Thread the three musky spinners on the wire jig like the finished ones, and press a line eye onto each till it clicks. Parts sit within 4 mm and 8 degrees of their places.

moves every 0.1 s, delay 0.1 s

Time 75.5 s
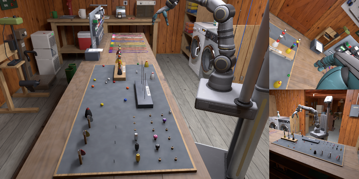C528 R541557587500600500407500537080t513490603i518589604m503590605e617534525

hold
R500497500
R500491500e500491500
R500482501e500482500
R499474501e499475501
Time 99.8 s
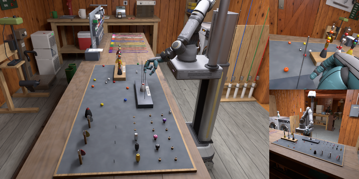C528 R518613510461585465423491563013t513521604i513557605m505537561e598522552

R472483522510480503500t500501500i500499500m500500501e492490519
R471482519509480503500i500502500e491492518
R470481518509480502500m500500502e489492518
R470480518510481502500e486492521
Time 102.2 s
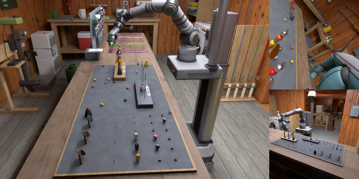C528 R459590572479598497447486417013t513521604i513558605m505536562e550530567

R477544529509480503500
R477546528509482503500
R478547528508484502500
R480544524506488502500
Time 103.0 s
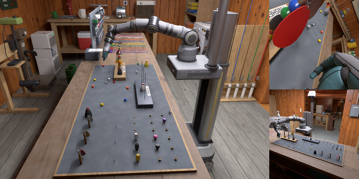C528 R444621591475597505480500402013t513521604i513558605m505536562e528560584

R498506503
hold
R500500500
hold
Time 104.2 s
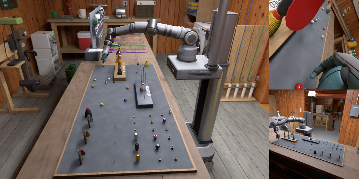C528 R442626592474597505480500402013t513521604i513558605m505536562e527563586

R497515501
R497513501
R498509501t500502500i500498500
R498506501t500504500i500496500
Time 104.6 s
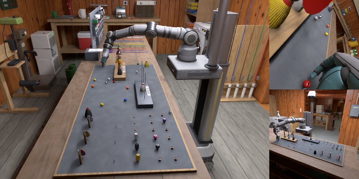C528 R441631593474597505480500402013t513521604i513557605m505536562e527568588

R499503500
Rt500504500i500496500
R500501500t500503500i500496500
Rt500503500i500496500
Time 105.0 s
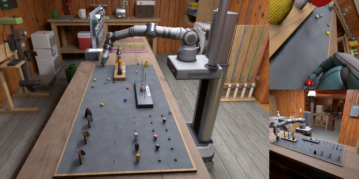C528 R441632593474597505480500402007t513525604i513554605m505536562e526569589

Rt500503500i500496500
Rt500501500i500498500
R500499500i500498499m500500499
R501495500t500503499i501496499m500500498
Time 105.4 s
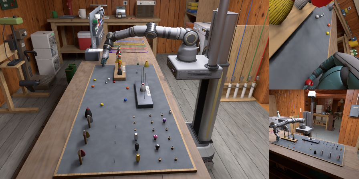C528 R441632592474596505480500402005t513527605i513552606m505536562e526569589

R502489498
R506480493t500504499m500500498e502483485
R510472487i500497499
R515465479
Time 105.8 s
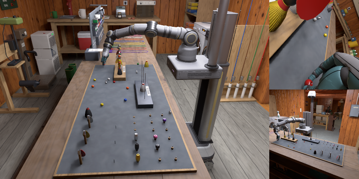C528 R442628591474597505480500402004t513527604i513551606m505537560e527566587

R519460472m500500499
R521457465
R521457458
R520460453e526466467
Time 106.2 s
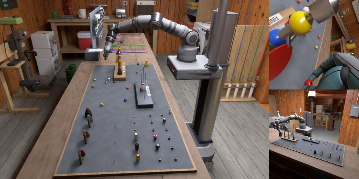C528 R449614580474596505479500402004t513527604i513551605m505537559e532552575

R519463449e527472469
R518467446e527476472
R517470444e527479476
R517473443e527482478
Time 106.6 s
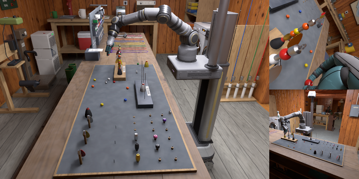C528 R455600561474596505479500402004t513527604i513551605m505537559e542540564

R518475442e527485479
R522477443e529485481
R526479444e531485483
R532483446e534483486
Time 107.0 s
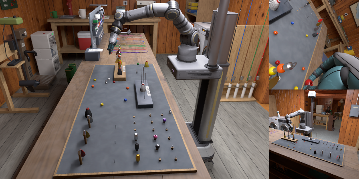C528 R463591540474596505479500402004t513527604i513551605m505537559e552534556

R537486448e537483489
R542490451e539483492
R544492453
R546494454
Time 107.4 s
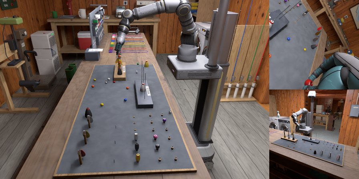C528 R476587521474596505479500402004t513527604i513551605m505537559e566528551

R546496454
R547497454
R545498454e530495498
R543499456e527499495
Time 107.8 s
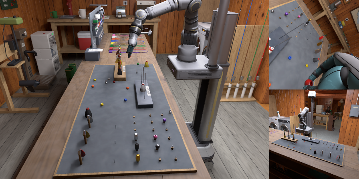C528 R493586503474596505479500402004t513527604i513551605m505537559e579523552

R539501459e524502493
R533504465
R526506473
R516508483
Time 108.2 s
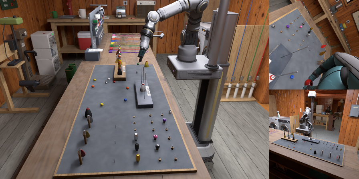C528 R507586488474596506479500402004t513527604i513551605m505537559e588523550

R508509492
R502506498
R500503500
hold
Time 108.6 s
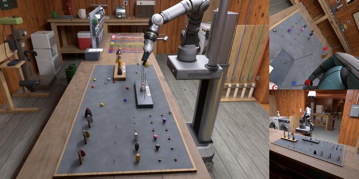C528 R510589485474597505479500402004t513527604i513551605m505537559e590524548

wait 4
R499499502
hold
hold
R499500502498500505500
R500501502496500510500
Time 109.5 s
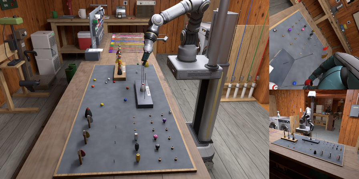C528 R510589485474596505480500402004t513527604i513551605m505537559e589524548

R501502503495500514500
R501502503496500513500
R500503503498500509500
R500504502
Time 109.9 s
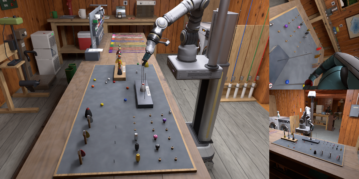C528 R510590485461592500480492402004t513527604i513551605m505537559e591520554

R500505501
R499505501
hold
R499501501
